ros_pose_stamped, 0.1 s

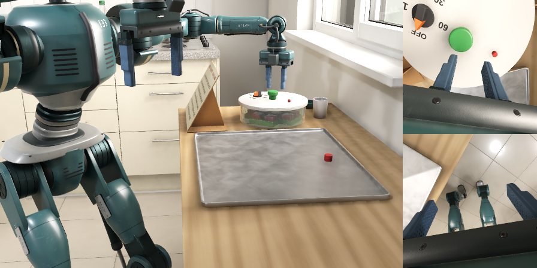R 470 -95 327, 0 0 -100, 0 -100 0, 110. L 244 693 138, 1 0 -100, 97 22 1, 40. Base. Camera 1109 -688 492, -63 71 -31, 75 66 -2
right_pose: {position: {x: 0.4705, y: -0.0947, z: 0.3274}, orientation: {x: -1.000, y: 0.000, z: 0.000, w: 0.000}}
right_gripper: {position: 0.1100}
left_pose: {position: {x: 0.2443, y: 0.6926, z: 0.1378}, orientation: {x: 0.623, y: 0.782, z: 0.003, w: 0.003}}
left_gripper: {position: 0.0396}
base: {forward: 0.0000, left: 0.0000, turn_left: 0.000}

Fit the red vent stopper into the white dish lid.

right_pose: {position: {x: 0.4709, y: -0.0946, z: 0.3271}, orientation: {x: -1.000, y: 0.000, z: 0.000, w: 0.000}}
left_pose: {position: {x: 0.2882, y: 0.6616, z: 0.1368}, orientation: {x: 0.549, y: 0.836, z: -0.003, w: 0.003}}
base: {forward: 0.0001, left: -0.0001, turn_left: 0.000}
